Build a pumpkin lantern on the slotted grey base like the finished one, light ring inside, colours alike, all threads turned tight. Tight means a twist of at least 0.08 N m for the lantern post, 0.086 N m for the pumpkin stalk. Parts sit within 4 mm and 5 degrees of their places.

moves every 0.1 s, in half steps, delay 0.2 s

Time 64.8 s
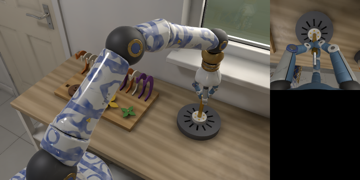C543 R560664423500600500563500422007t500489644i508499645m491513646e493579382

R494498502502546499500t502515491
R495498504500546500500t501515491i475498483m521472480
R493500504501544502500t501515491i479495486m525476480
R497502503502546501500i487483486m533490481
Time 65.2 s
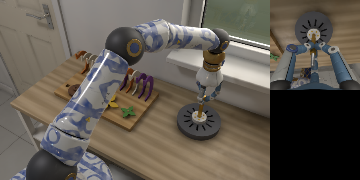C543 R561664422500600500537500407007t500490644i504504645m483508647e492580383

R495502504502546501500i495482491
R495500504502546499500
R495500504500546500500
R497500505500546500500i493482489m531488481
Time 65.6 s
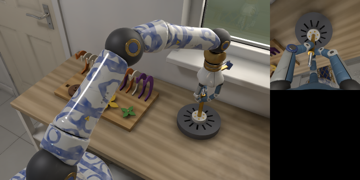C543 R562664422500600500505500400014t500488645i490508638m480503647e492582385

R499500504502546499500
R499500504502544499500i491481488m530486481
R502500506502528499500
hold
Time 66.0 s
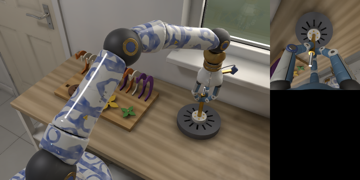C543 R561664422500600499468499405013t500488645i492509639m482506647e491583386

R500500508500502500500
hold
Rm529485481
hold
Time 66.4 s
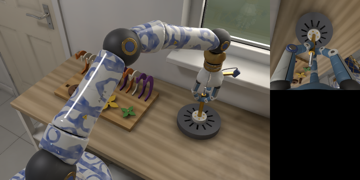C543 R562664421500600499455499411013t500488645i492509639m482506647e491583387

R500500508502502499500
R500500506502508499500
hold
hold
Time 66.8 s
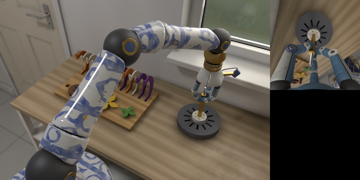C543 R562664421500600499454499411013t500488645i492509639m482506647e491583387

hold
R500500508t501516490i490482487m528484481
hold
hold
R500500508500504500500
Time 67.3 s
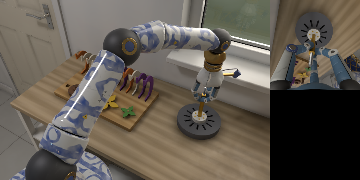C543 R562664421500600499451499413013t500488645i492509639m482506647e491583387

R500500506500508500500
hold
hold
hold
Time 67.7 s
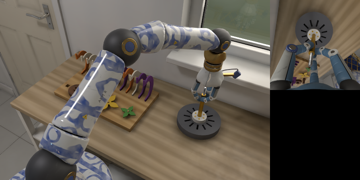C543 R561664421499600499449499414013t500488645i492509639m481505647e491583387

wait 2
R498500509t501508495i494492494m515491492
R495500512502498499500t500499500i499500500m501500500
R493500512i501500500m499500500
R493500512502498499500t500498500i502499500m499500500
R492500509502498499500t500498500i501497499m498500500
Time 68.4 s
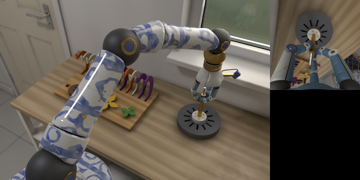C543 R561664421499600499448499415014t500488645i492510639m481506647e490583387

R493500506502496499500t500497500i500496498m497501500
R497500505502494499500t500495501i511499501m498503500
R499500502500484500500t500495501i521497503m501503499
R501500502500452500500t500496501i524498505m502503500
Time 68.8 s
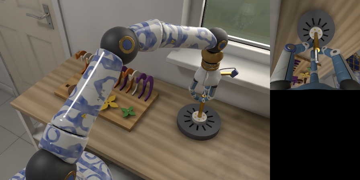C543 R560664423500600500449500414018t500485645i496515641m480507647e489582387

R504500499498418499500t500497501i525497506m502502500
R506502498498394499500i523496506
R500502500498384499500i511495502
R500500500499382498500i498497500
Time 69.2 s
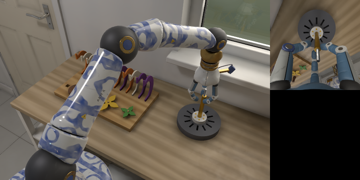C543 R559664423500600501469501405026t500480646i511517644m480510647e490581386

R500500500498382501500i493498499
R500500500498388501500i492500500m501500500
R500500500498392499500
R499498498499414498500i498500500
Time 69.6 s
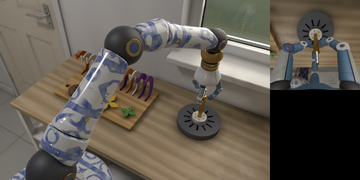C543 R560664423500600501557500418030t500479647i523511647m481511647e493579382

R500498500500438500500
R500500500500468500500
hold
hold
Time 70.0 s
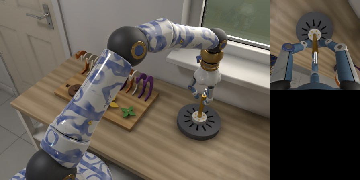C543 R560664423500600501593500463027t500479647i519511647m481511647e495578379

hold
hold
R500500494t500505500i496497500m505497500
R502500491
R502498493t500505500i495497500m505497500
